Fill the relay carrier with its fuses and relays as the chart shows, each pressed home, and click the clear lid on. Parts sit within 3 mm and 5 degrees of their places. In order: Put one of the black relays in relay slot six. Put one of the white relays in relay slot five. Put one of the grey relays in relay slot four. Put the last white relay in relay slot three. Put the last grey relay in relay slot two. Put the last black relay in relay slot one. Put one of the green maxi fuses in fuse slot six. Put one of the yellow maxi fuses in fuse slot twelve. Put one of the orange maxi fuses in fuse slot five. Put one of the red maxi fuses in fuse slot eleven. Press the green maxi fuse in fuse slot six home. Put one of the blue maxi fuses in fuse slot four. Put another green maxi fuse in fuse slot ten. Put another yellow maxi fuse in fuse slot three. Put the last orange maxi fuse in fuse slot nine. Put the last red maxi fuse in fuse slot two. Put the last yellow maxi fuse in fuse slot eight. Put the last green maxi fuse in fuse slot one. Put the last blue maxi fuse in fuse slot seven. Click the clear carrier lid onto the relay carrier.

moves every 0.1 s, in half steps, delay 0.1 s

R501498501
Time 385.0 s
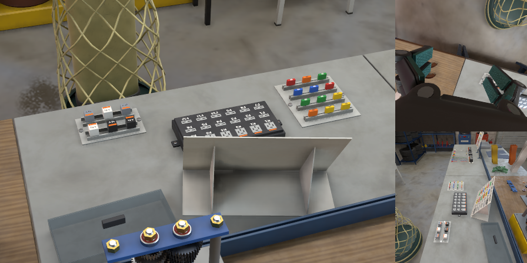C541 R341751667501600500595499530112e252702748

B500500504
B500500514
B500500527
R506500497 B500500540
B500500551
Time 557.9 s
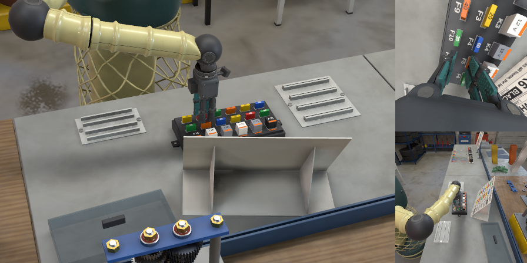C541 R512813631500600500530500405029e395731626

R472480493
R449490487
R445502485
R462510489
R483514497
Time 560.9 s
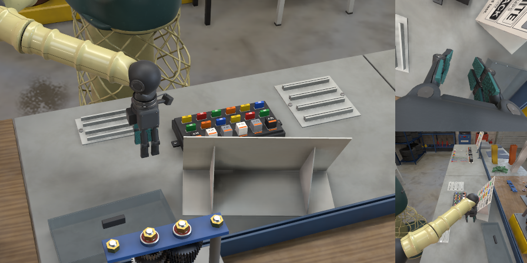C541 R469803582501600500533500406046e362732635

R443506372499498501500
R448508357499498501500e545516480
R455510353499498501500
R468516366
R480518390496498501500
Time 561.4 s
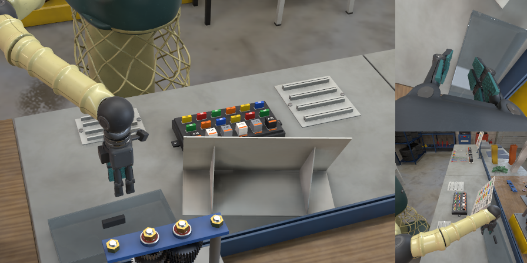C541 R454805541500600502535502406046e377736629

R491518435
R497518473
R502510493
hold
hold
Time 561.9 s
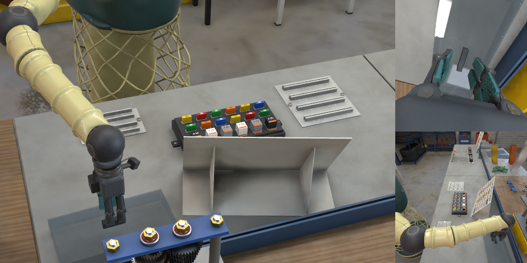C541 R451809529500600500536500407046e384738627

hold
hold
hold
R500510500
R500522500
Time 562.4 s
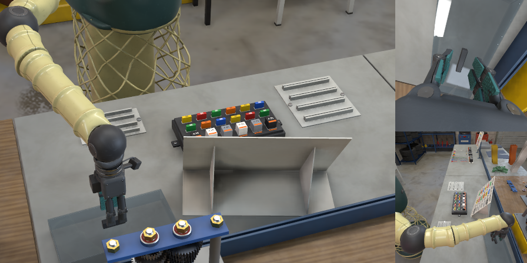C541 R452809529500600500536500407046e384738627

R500530500
R503530500
R501524501
R501514501
R501506501
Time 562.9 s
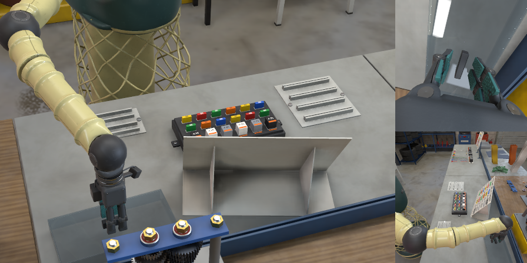C541 R452817528500600500536500407046e385741627

hold
hold
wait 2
R501498501500500500460
R501498501500500500460
R501498501500500500460
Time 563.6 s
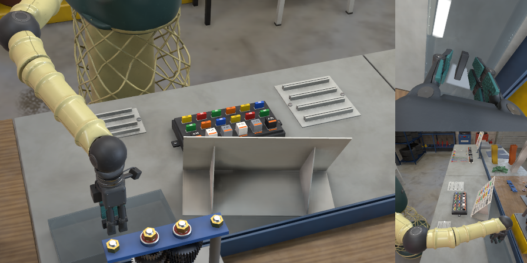C541 R452817528500600500536500407044e385742627

R500498503500500500474
hold
hold
R501496501
R501484501
R500466503
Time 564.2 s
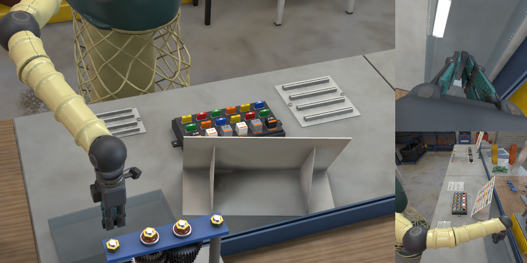C541 R452817528500600500536500407014e385741627

R497442508
R491426520
R474424549
R459434582
R454446606501502499500
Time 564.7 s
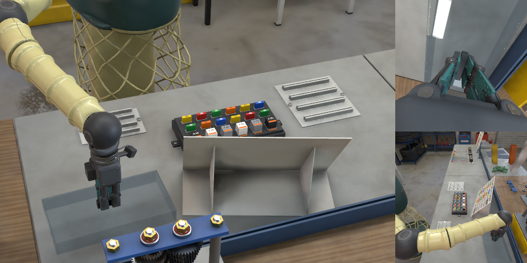C541 R446801538500600499536499407014e370733631

R462456618e385494553
R475466625
R489472628503502500500
R506476632
R521480628
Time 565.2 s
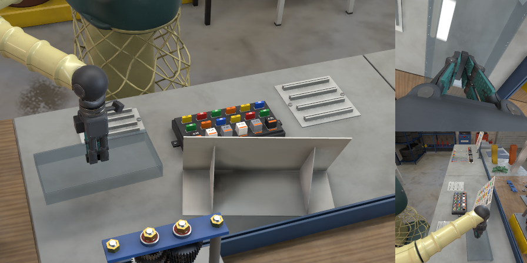C541 R440793572500600499534499406014e344732644

R541484623
R560488619503502500500
R577492609e516494491
R590494599e535490479
R600496587e552488468
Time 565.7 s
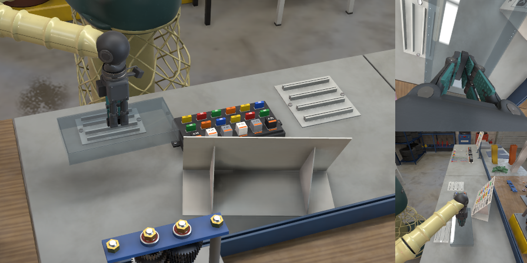C541 R453790600500600499533499405014e341731646

R611498577501502499500
R619502569
R624502559
R627504551500500500500
R627506545e616484457
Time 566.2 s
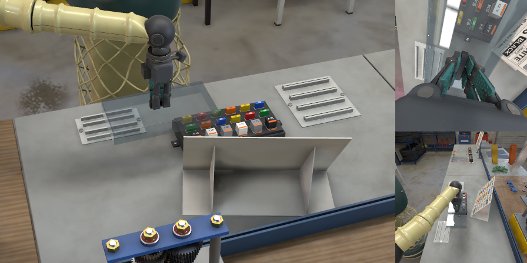C541 R482791619500600500531500405014e361725636

R629506538501502499500e620492462
R631508531e623490467
R629512524e625494473
R624514521499500499500e621500480
R604518515
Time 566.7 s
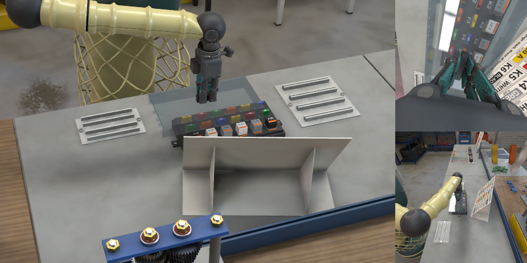C541 R516794628499600501530501405014e394722627

R582522508
R549534503
R521544502
R506540500
R501526501
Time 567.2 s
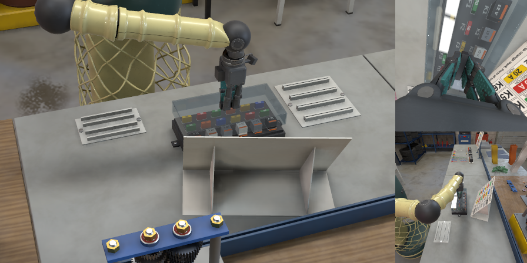C541 R530803630500600500530500405014e412725626

R501512501
hold
hold
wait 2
R501502501
R501506501500502500500
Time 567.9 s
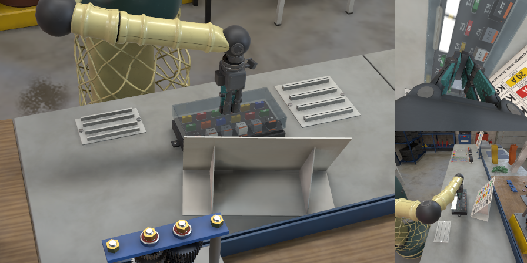C541 R531806630500600500530500405014e413727625

R501510501
R501510501
R501512501
R501516501
R501524501
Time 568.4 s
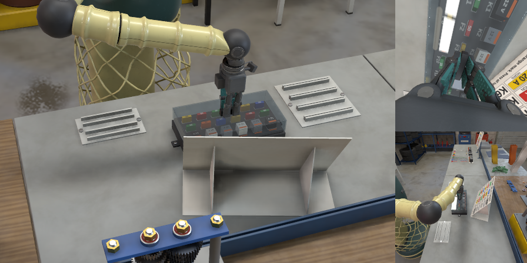C541 R531809630500600500530500404014e414728625

R500532500
R500534500
R500530500
R500518500e499512499
R501504501e499508499
